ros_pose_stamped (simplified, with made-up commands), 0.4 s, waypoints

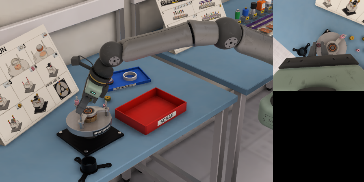R 748 -365 1014, 35 -35 -87, -71 -71 0, 15. Base. Camera 1445 669 1810, -58 -63 -51, -73 68 -2
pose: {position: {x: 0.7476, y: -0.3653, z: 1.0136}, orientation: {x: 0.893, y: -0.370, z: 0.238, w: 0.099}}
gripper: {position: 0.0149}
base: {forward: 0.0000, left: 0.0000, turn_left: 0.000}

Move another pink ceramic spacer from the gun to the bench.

pose: {position: {x: 0.7092, y: -0.4033, z: 1.0378}, orientation: {x: 0.906, y: -0.336, z: 0.241, w: 0.090}}
gripper: {position: 0.0001}
